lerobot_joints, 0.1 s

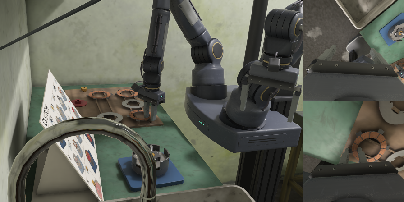R joints -23 42 -11 130 -41 19 24, 326 -121 32, 0 0 -100, 52 -86 0, 27. L joints 9 -27 -24 119 -28 77 18, 178 421 280, 0 0 -100, 71 -70 0, 110. Torso joints 533. Base. Camera 708 1115 611, -28 -89 -37, -96 28 6
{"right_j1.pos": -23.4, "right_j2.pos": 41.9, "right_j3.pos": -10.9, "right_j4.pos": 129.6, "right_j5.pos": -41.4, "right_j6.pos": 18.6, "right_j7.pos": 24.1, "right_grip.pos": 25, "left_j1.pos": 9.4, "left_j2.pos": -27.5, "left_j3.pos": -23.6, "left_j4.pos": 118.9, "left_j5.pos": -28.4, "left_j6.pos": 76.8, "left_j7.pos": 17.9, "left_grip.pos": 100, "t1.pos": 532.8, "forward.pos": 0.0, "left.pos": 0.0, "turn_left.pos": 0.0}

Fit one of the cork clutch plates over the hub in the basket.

{"right_j1.pos": -23.1, "right_j2.pos": 40.1, "right_j3.pos": -9.8, "right_j4.pos": 129.8, "right_j5.pos": -40.6, "right_j6.pos": 20.4, "right_j7.pos": 23.4, "right_grip.pos": 0, "left_j1.pos": 9.4, "left_j2.pos": -27.5, "left_j3.pos": -23.6, "left_j4.pos": 118.9, "left_j5.pos": -28.4, "left_j6.pos": 76.8, "left_j7.pos": 17.9, "left_grip.pos": 100, "t1.pos": 532.9, "forward.pos": 0.0, "left.pos": 0.0, "turn_left.pos": 0.0}
